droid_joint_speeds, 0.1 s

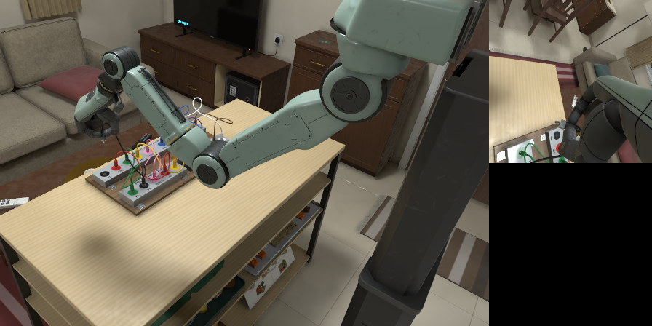R joints -9 38 93 1 -100 -34, 729 102 306, 4 -32 -95, 79 59 -17, 0, tips 23 42 129, 25 66 131, 8 54 75, -14 52 67. Torso joints 736. Base. Camera -118 680 931, 43 -69 -58, -81 -58 9

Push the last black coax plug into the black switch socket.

[-0.08, 0.31, -0.68, -0.60, 0.65, 0.06, 1.00, 0.000, 0.000, 0.000, 0.000, 0.000, 0.000, 0.000, 0.000, 0.000, 0.000, 0.000, 0.000, 0.000, 0.000, 0.000, 0.00]
